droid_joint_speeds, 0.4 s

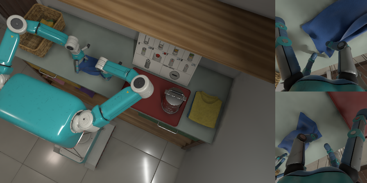R joints 100 62 -95 126 86 -68 -98, 404 -184 100, 19 2 -98, -98 -7 -19, 29, tips 0 -21 123, 95 0 109, 0 21 123, -95 0 109. L joints 110 33 -109 98 -70 56 1, 432 62 54, -1 -3 -100, 26 -96 2, 36, tips 0 25 123, 96 0 108, 0 -25 123, -96 0 109. Torso joints 379. Base. Camera -44 -583 1330, 31 14 -94, 40 -92 0

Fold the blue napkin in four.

[0.00, 0.00, 0.00, 0.00, 0.00, 0.00, 0.00, 0.77, 0.000, 0.000, 0.000, 0.000, 0.000, 0.000, 0.000, 0.000, 0.000, 0.000, 0.000, 0.000, -0.06, 0.00, 0.04, -0.04, -0.04, 0.00, -0.28, 0.71, 0.000, 0.000, 0.000, 0.000, 0.000, 0.000, 0.000, 0.000, 0.000, 0.000, 0.000, 0.000, 0.000, 0.000, 0.000, 0.000]
